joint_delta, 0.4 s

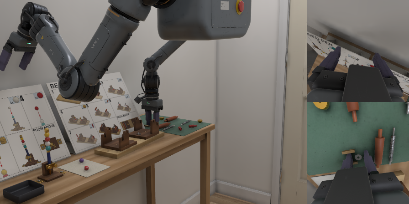R joints 72 41 -117 77 -49 -5 -142, 468 -323 12, 0 0 -100, -100 0 0, 34. L joints 29 13 -11 104 6 -104 16, 614 291 344, 48 21 -85, 26 -96 -9, 94. Torso joints 624. Base. Camera -584 1007 464, 61 -77 -20, -79 -61 -2

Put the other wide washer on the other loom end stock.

R500500500499501500500466 B500500500
